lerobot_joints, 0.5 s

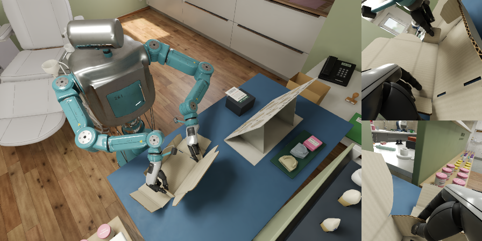R joints 84 9 -77 68 24 -98 138, 686 -109 54, 51 14 -85, 26 -96 0, 0, tips 14 39 124, 17 50 125, 6 45 63. L joints 74 40 -74 104 30 -50 31, 619 117 31, 42 5 -91, -73 62 -30, 48, tips 14 -4 124, 15 -92 125, 6 -44 74. Torso joints 257. Base. Camera 1011 -197 898, -54 33 -77, 58 81 -6
{"right_j1.pos": 84.3, "right_j2.pos": 8.6, "right_j3.pos": -76.8, "right_j4.pos": 68.4, "right_j5.pos": 24.4, "right_j6.pos": -97.8, "right_j7.pos": 137.7, "right_grip.pos": 0, "right_thumb_x.pos": 14.4, "right_thumb_y.pos": 39.0, "right_thumb_z.pos": 124.3, "right_index_x.pos": 16.8, "right_index_y.pos": 50.1, "right_index_z.pos": 125.2, "right_middle_x.pos": 6.3, "right_middle_y.pos": 44.8, "right_middle_z.pos": 62.7, "left_j1.pos": 74.1, "left_j2.pos": 39.9, "left_j3.pos": -74.1, "left_j4.pos": 103.5, "left_j5.pos": 29.7, "left_j6.pos": -50.3, "left_j7.pos": 30.8, "left_grip.pos": 50, "left_thumb_x.pos": 13.7, "left_thumb_y.pos": -4.4, "left_thumb_z.pos": 124.4, "left_index_x.pos": 14.9, "left_index_y.pos": -92.1, "left_index_z.pos": 124.9, "left_middle_x.pos": 6.3, "left_middle_y.pos": -43.5, "left_middle_z.pos": 74.5, "t1.pos": 256.6, "forward.pos": 0.0, "left.pos": 0.0, "turn_left.pos": 0.0}

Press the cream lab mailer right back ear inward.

{"right_j1.pos": 84.3, "right_j2.pos": 7.8, "right_j3.pos": -76.4, "right_j4.pos": 67.4, "right_j5.pos": 24.6, "right_j6.pos": -98.2, "right_j7.pos": 138.2, "right_grip.pos": 0, "right_thumb_x.pos": 19.4, "right_thumb_y.pos": 70.0, "right_thumb_z.pos": 109.3, "right_index_x.pos": 22.5, "right_index_y.pos": 21.8, "right_index_z.pos": 110.2, "right_middle_x.pos": 6.3, "right_middle_y.pos": 44.8, "right_middle_z.pos": 62.6, "left_j1.pos": 77.9, "left_j2.pos": 43.1, "left_j3.pos": -74.3, "left_j4.pos": 108.2, "left_j5.pos": 33.7, "left_j6.pos": -53.0, "left_j7.pos": 31.1, "left_grip.pos": 56, "left_thumb_x.pos": 16.4, "left_thumb_y.pos": 0.6, "left_thumb_z.pos": 124.6, "left_index_x.pos": 14.7, "left_index_y.pos": -91.3, "left_index_z.pos": 124.9, "left_middle_x.pos": 6.3, "left_middle_y.pos": -43.7, "left_middle_z.pos": 74.7, "t1.pos": 256.8, "forward.pos": 0.0, "left.pos": 0.0, "turn_left.pos": 0.0}
